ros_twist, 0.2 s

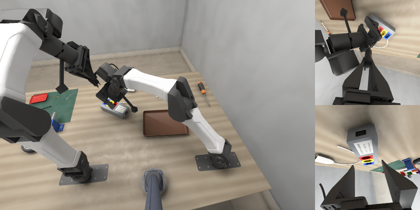R 383 175 85, 31 48 -82, -85 52 -1, 75. L 365 230 278, 37 -40 -84, 30 90 -30, 16. Camera -85 -7 639, 62 -6 -79, -9 -100 0

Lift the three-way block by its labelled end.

right_twist: {linear: {x: -0.014, y: 0.000, z: -0.074}, angular: {x: -0.01, y: 0.07, z: 0.06}}
right_gripper: {position: 0.075}
left_twist: {linear: {x: 0.000, y: 0.000, z: 0.000}, angular: {x: 0.00, y: 0.00, z: 0.00}}
left_gripper: {position: 0.006}
